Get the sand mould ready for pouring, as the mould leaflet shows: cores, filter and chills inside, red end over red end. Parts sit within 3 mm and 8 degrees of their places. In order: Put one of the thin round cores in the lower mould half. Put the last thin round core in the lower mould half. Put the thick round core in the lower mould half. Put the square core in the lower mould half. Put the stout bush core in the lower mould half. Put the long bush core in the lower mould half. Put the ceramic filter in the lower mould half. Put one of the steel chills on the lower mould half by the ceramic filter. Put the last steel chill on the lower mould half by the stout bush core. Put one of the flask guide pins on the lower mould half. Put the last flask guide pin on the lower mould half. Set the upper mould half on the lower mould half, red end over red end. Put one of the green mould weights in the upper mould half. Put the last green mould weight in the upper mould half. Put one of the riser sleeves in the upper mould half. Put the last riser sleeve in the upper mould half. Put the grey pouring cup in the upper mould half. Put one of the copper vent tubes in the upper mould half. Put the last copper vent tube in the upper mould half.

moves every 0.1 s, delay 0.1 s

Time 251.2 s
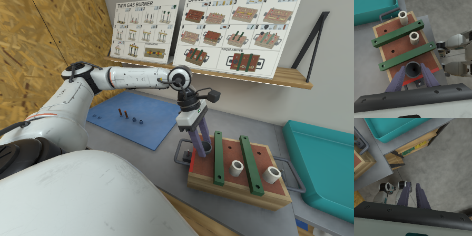C538 R600573221500600501551501414020e609524148 L527590318535591480450500413052e429534339 E545538

hold
hold
L500496500
L500488501
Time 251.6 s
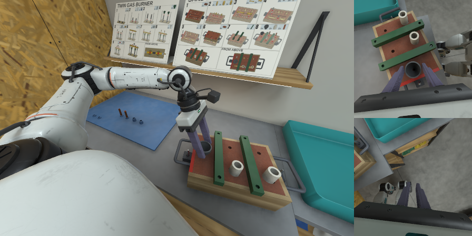C538 R600573221500600501551501414020e609524148 L527591318535591480451500413062e429534339 E545538

L498482503500499500500
L493480506500497500500
L483484513500495500500
L471490522500492500500
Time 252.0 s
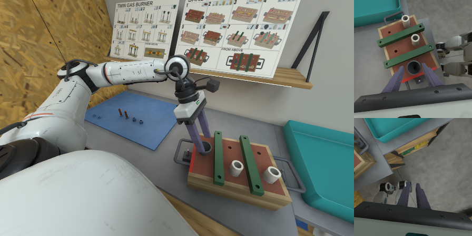C538 R600573221500600501551501414020e608524148 L525583320536591481453500412062e427533339 E545538

L462496529500490500461
L459501531500489500500
L458504531500489501500
L458505532500489501500
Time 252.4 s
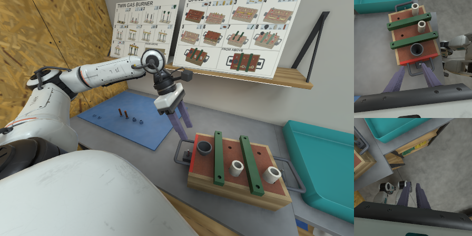C538 R600573221500600501551501414020e609524148 L509582332539591487467500406048e412536331 E545538

L458506533500489501500
L457507532500489501500
L458507532500489500500
L458506532501489500500
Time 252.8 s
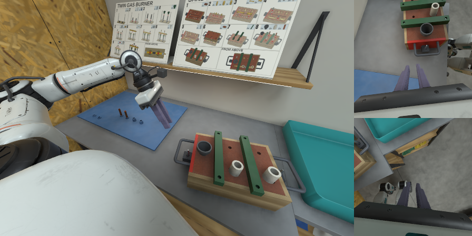C538 R600573221500600501551501414020e609524148 L490584346540591493483500401023e398540320 E545538

Re500499500 L457506532501488501500e485508480
L457506532500488501500e489509484
L458506532500489501500
L458507532500489501500
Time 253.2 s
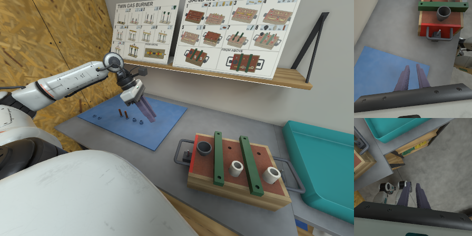C538 R600574221500600501551501414020e609525148 L471588360541591500501500400023e391544311 E545538

L458506532501489500500
L457506532501488500500
L457506532500488501500
L457506532500489501500e500501500
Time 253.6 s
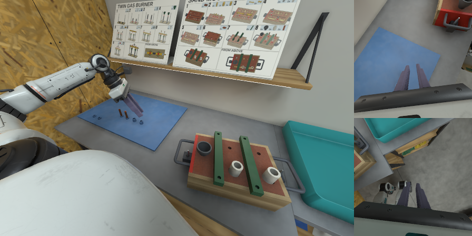C538 R600574221500600501551501414020e609525148 L452590374541591507518500402023e388544306 E545538

L458506532501489501500e501504501
L458506532501488501500
L457506533501488501500
L457507533500489500500
